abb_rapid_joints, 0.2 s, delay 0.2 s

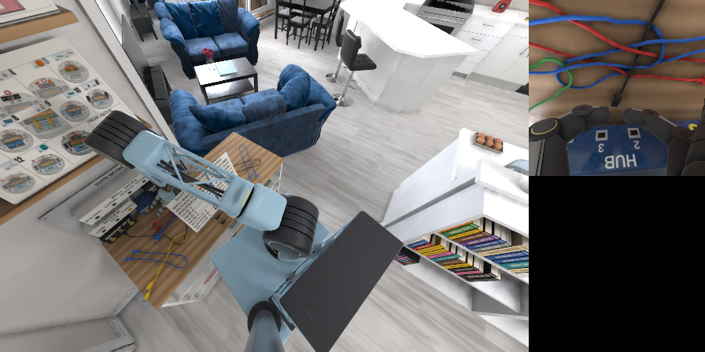R joints -29 66 -10 97 -86 -9 14, 746 275 879, 28 14 -95, -18 98 9, 16, tips 0 -21 158, 30 125 157, 0 18 160, -30 123 158. Torso joints 760. Base. Camera -7 158 1898, 41 -35 -84, -65 -76 0
MoveAbsJ [-29.0,66.0,-10.1,96.8,-85.7,-9.2,14.1], vmax, fine, tool0;
g_MoveTo 16.0;
Set_thumb [0.0,-20.9,157.7];
Set_index [30.3,124.9,156.7];
Set_middle [0.0,18.4,159.9];
Set_ring [-30.3,123.3,158.4];
Set_torso [760.3];
Set_base [0.0,0.0,0.0];

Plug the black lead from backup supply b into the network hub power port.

MoveAbsJ [-28.9,66.6,-10.0,96.1,-86.8,-9.3,14.6], vmax, fine, tool0;
g_MoveTo 22.4;
Set_thumb [0.0,-24.9,157.7];
Set_index [30.3,125.1,156.6];
Set_middle [0.0,23.4,159.9];
Set_ring [-30.3,124.9,156.7];
